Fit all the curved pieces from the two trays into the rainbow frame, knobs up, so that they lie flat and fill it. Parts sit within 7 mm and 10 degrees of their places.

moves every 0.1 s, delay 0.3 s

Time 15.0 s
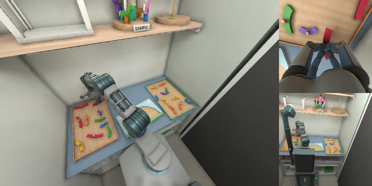C547 R401676389500600501503499600007t500489657i513500657m500514658r487500657e453582344

R554501495500480499500
R554500494500480500500
R553500494499481500500e538484500
R553500495499481499500
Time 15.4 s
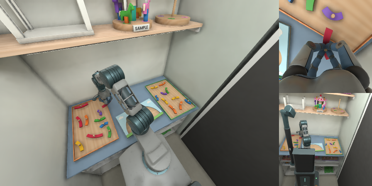C547 R425675387500600500472500596007t500489657i513500657m500514658r487500657e468570344

R553501496499481499500
R553501495500480499500
R553501495500480499500
R553500495499481500500
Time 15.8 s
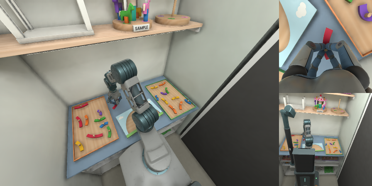C547 R445675385499600500449499586007t500489657i513500657m500514658r487500657e483562343

R553500495499481500500
R553500495500480499500
R553500496500480499500
R553501495499481500500i487501493m500483491r514501492
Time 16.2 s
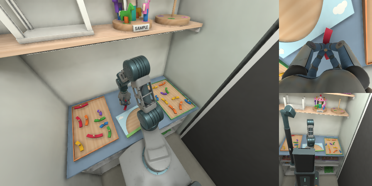C547 R470675382500600500424500565007t500489657i513500657m500514658r487500657e498557342

R553501495499481500500
R553500495500480499500
R553500495500480499500i487501493r514501492
R552501496500481500500i487501493r514501493
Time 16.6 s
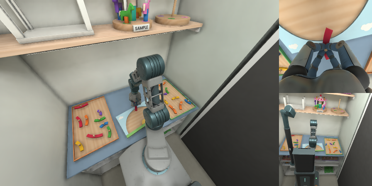C547 R490675381500600500410500544007t500489657i513500657m500514658r487500657e513555339

R550501496500481500500t500509495i487501493r514501493
R545501496500480500500i487501492r514501492
R536502496500481499500i487501493r514501492
R527504497500484499500i487502493r514502492
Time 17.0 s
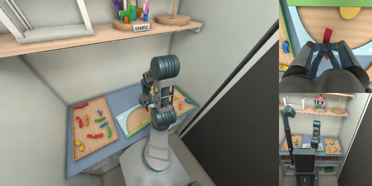C547 R515676378500600500401500514007t500489657i513500657m500514658r487500657e527553336

R516506499500488500500i487502493r514502492
R508506500500492500500i487502493r514502492
R503505500i487502493r514502492
R501503500500499499500i487502493m500483490r514502492
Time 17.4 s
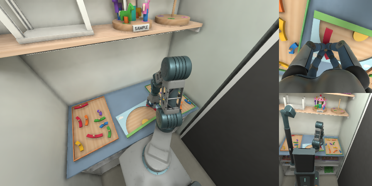C547 R531676377500600500401500487007t500488657i513500657m500514658r487500657e536553334

R500501500i487502493r514502492
Ri487502493r514502492
Ri487502493r514502492
Ri487502493r514502492
